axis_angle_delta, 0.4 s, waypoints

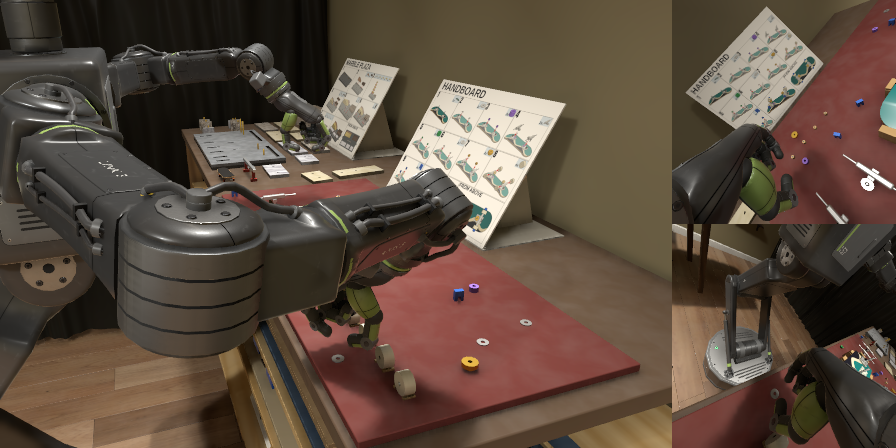R 337 -297 39, -1 0 -100, -59 81 1, 13, tips 17 27 107, 17 67 108, 6 44 74, -10 40 66, -21 39 59. L 476 305 129, -1 0 -100, -94 34 1, 12, tips 17 -28 106, 17 -67 107, 6 -43 75, -10 -40 66, -21 -39 60. Base. Camera 136 -851 425, 31 88 -36, 94 -34 -1

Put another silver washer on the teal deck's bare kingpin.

right position: -0.2 0.4 -2.3; rotation: -0.76 0.18 0.62 0.4; gripper: 1.3; thumb: 0.0 0.0 0.0; index: 0.0 0.0 0.0; middle: 0.0 0.0 0.0; ring: 0.0 0.0 -0.1; little: 0.0 0.0 -0.1
left position: 0.0 0.0 0.0; gripper: 1.2; thumb: 0.0 0.0 0.0; index: 0.0 0.0 0.0; middle: 0.0 0.0 0.0; ring: 0.0 -0.1 0.0; little: 0.1 0.0 0.0
base: 0.0 0.0 0.0
